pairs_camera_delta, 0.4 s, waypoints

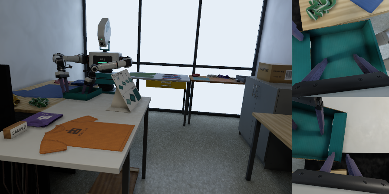R -686 -51 1798, 18 98 4, -24 8 -97, 45. L -551 -29 1933, -38 87 31, 25 -22 94, 109. Base. Camera 480, 4 -97 -24

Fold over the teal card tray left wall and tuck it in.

R: position x=+0 y=+17 z=+4 rotation rx=+0.1 ry=+0.1 rz=-0.2 grip=-13 | L: position x=+0 y=+10 z=+4 rotation rx=+0.0 ry=+0.2 rz=-0.3 grip=+1 | base forward=+0 left=+0 turn_left=+0.0
